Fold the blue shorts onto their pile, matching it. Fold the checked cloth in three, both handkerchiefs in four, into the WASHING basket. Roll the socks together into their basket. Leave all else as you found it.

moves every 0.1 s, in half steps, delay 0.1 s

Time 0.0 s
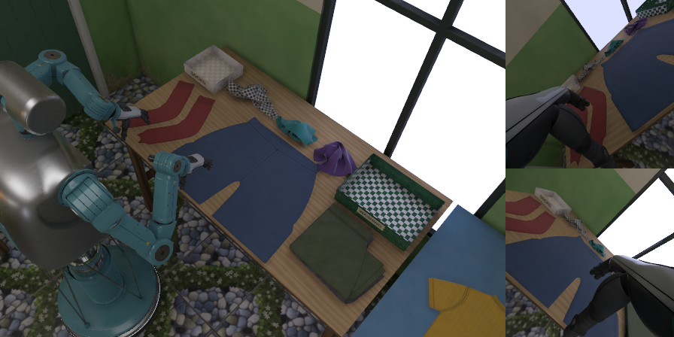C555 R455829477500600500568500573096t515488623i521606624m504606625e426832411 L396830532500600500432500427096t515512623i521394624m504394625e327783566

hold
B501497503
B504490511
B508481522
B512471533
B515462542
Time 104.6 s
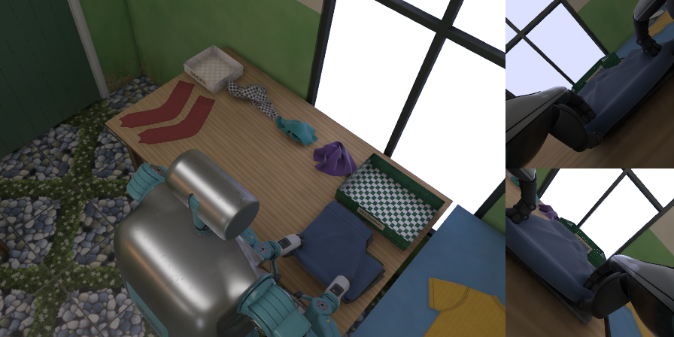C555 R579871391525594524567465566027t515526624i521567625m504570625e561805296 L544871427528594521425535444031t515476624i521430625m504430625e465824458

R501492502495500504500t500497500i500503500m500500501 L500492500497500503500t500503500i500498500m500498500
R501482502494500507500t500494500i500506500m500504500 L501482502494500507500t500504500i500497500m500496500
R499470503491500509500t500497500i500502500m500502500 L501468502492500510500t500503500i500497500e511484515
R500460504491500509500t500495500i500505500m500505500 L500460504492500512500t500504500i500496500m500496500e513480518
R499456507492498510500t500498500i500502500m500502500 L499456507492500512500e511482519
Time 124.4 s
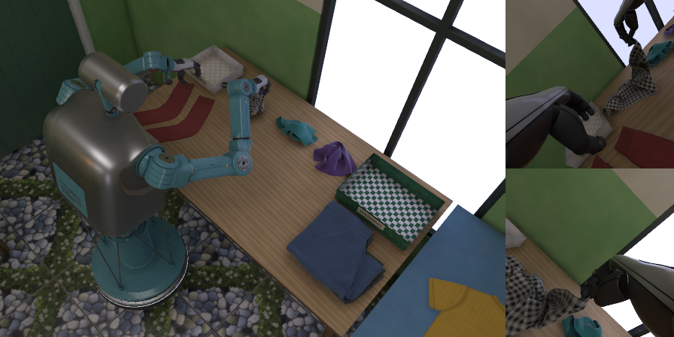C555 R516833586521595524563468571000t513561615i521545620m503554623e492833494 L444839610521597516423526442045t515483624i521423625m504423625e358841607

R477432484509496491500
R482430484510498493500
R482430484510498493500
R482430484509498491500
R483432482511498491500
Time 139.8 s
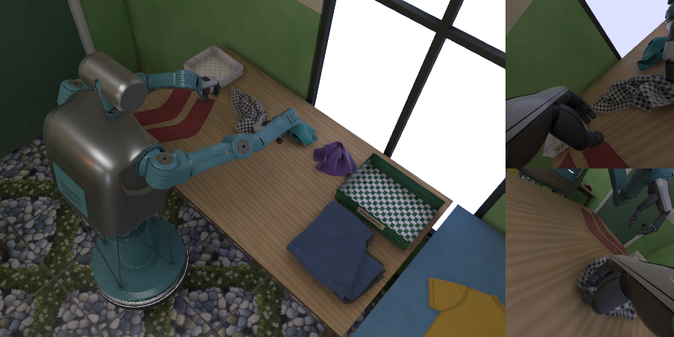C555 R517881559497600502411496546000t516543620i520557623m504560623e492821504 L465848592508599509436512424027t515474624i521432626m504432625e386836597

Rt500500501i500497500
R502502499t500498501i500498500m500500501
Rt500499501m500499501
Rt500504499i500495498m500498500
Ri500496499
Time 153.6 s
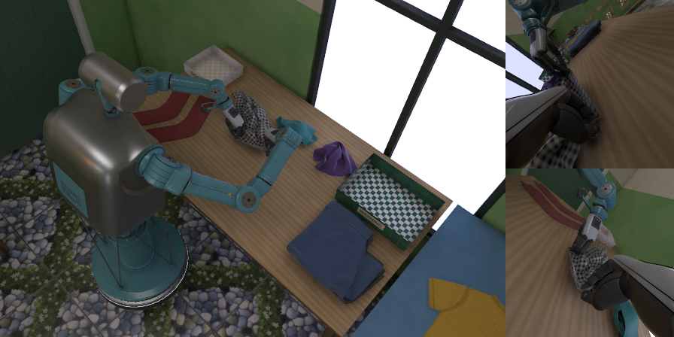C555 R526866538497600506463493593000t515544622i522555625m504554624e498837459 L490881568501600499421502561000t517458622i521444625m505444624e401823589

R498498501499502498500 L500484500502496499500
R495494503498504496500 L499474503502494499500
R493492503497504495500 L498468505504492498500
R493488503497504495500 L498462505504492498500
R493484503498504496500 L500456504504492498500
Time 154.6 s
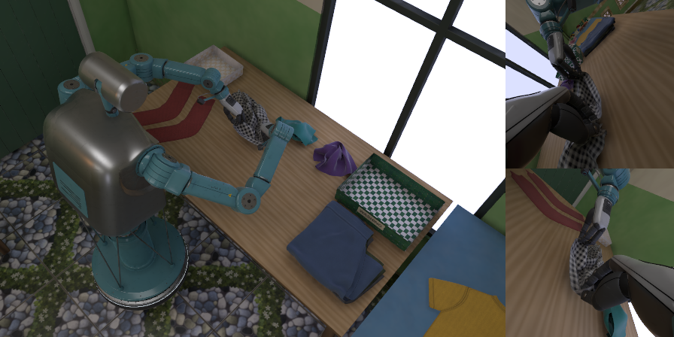C555 R523859540507600507469496595000t515544622i522555625m504554624e498835457 L489862571507600506414503550000t517458622i521444625m505444624e397813598

R494454511512504492500 L493442514508492490500
R494448511511502491500 L493440514508492490500
R494444511511502491500 L493438514508492490500
R494442511511504491500 L493438514508492490500
R494440511511504491500 L493436514508492490500
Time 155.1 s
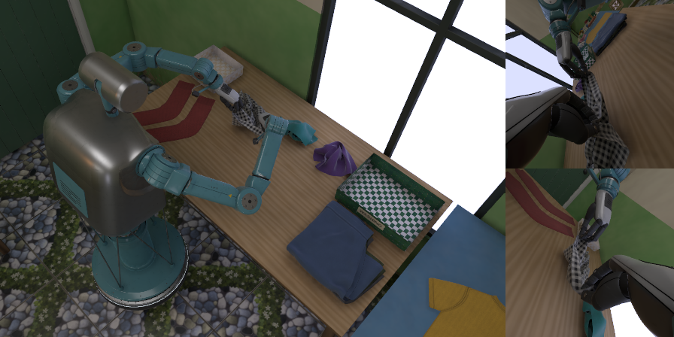C555 R522844543516597517471488595000t515544622i522555625m504553624e500833456 L487844575517597516410508544000t517458622i522444625m505444624e391803605

R495438509509502491500 L494436511508492490500
R496438506509502491500 L493438510509492491500e488460508
R495440504511502491500 L494438507509492491500e489458505
R495442503512504492500 L495436504510494489500
R495442503512502492500 L496436500508496490500
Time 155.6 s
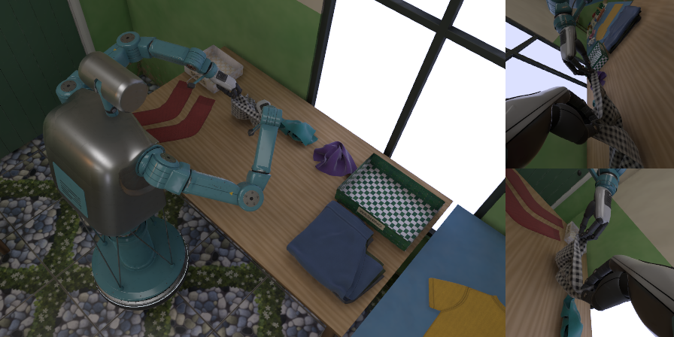C555 R521827545524594526472481594000t515544622i522555625m504553624e501828457 L486827578524594526409513538000t517458622i522444625m505444624e388793607

R496440502509500491500 L496438502508498490500
R496440502509500491500 L496438502508498490500
R496440502509502491500 L495436503508496490500
R496438502511502491500 L496436502508496490500
R496438502511500491500 L496436502508498490500t501486495e490462498
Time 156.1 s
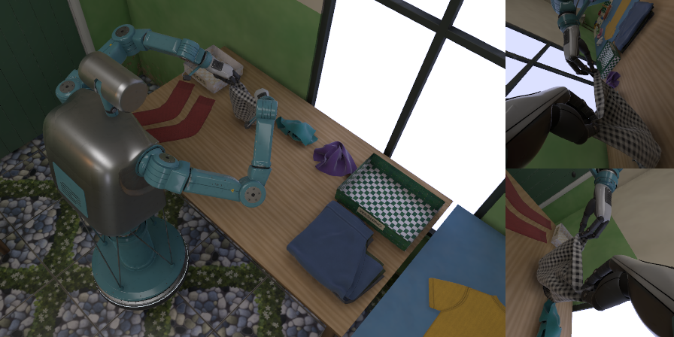C555 R520811546532588534472475593000t515544622i522555625m504553624e504823459 L485810579532589533409519537000t517458622i522444625m505444624e386785607

R496438502511500491500 L496434500508498490500
R496436500510500493500 L496434500508498490500
R496434500510502493500 L497434499508496490500
R496434502511502491500 L498436501508496490500t501486494i499513495
R498434501511500491500 L498434501510498489500
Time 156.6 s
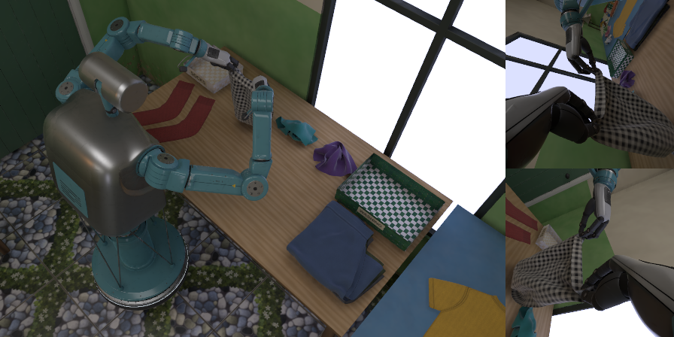C555 R519793547539582542470468590000t515544622i522555625m504553624e506816463 L485792579539582541410525536000t517458622i522443625m505444624e385776605

R498432501509500491500 L498434501510498489500
R497430499509502491500 L497434499508498490500i498513495m500506498
R497430499511502491500 L497434499508498490500
R498434501511500491500 L498436501508496490500e494468487
R498440501509500491500 L498442501507496490500i499514495e494470487
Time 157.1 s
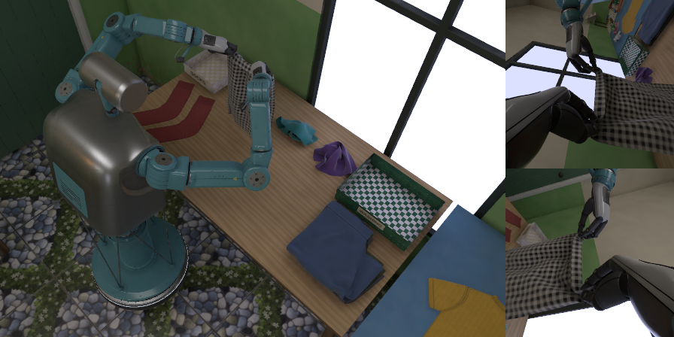C555 R519775547546574549468463587000t515544622i522555625m504553624e507807468 L484774580546574548412531536000t516458622i521444625m504444625e384769602

R500452500508502494500 L499454498506498493500t501485494e497476488
R499464498505502496500 L500466500505500496500m500506497
R500480500503500497500 L500482500503500497500
L500494500
R500500500
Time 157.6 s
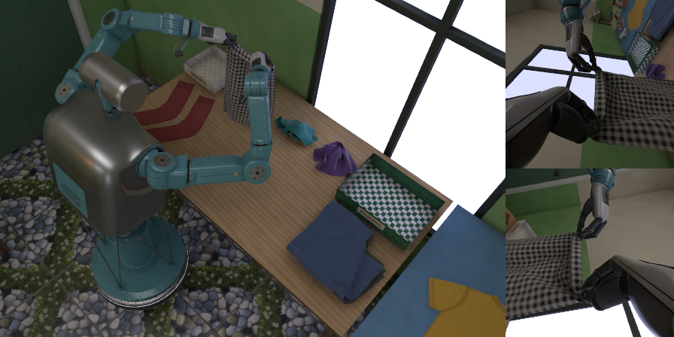C555 R519766547549571551467461586000t515544622i522555625m504553624e507803470 L484766580549571551413533537000t516458623i522445625m504444625e383765601

hold
hold
hold
hold
hold
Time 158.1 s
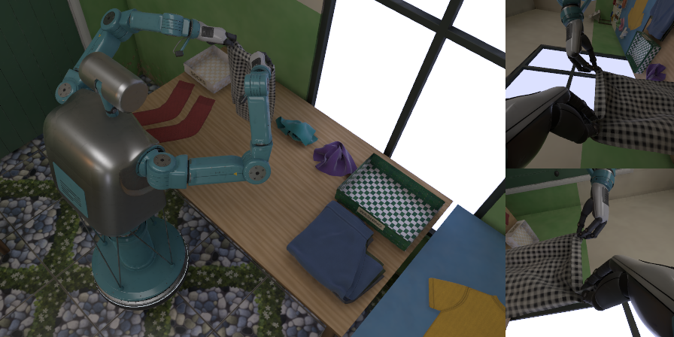C555 R519766547549571551467461586000t515544622i522555625m504553624e507803470 L484766580549571551413533537000t516458623i522445625m504444625e383765601

hold
hold
hold
hold
hold
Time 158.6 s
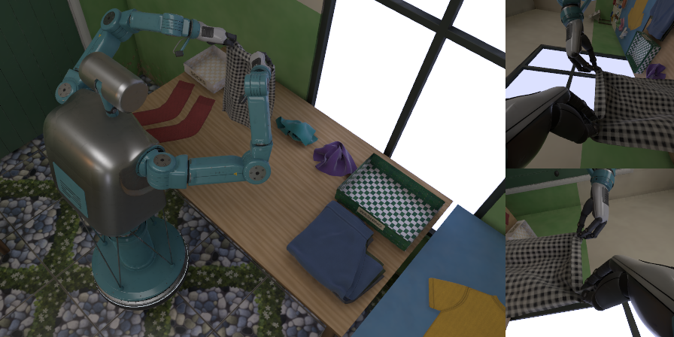C555 R519766547549571551467461586000t515544622i522555625m504553624e507803470 L484766580549571551413533537000t516458623i522445625m504444625e383765601

hold
hold
hold
hold
hold
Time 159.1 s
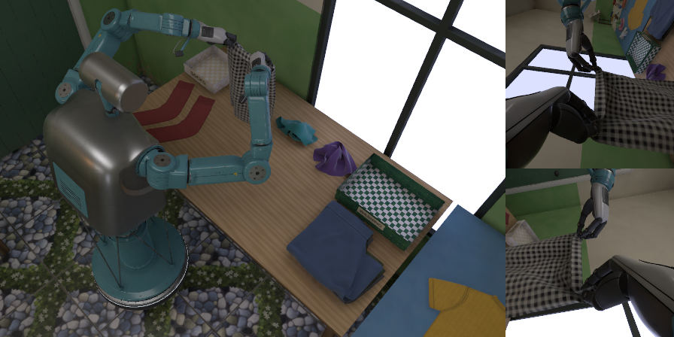C555 R519766547549571551467461586000t515544622i522555625m504553624e507803470 L484766580549571551413533537000t516458623i522445625m504444625e383765601

hold
hold
hold
hold
hold
